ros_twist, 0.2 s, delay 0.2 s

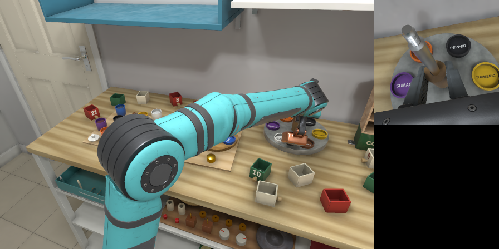R 693 -564 96, 69 -18 -70, -26 -97 0, 27. Camera -154 -244 641, 82 10 -57, 8 -100 -6

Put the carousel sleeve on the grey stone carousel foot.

twist: {linear: {x: 0.000, y: 0.002, z: 0.000}, angular: {x: 0.00, y: 0.00, z: 0.00}}
gripper: {position: 0.001}
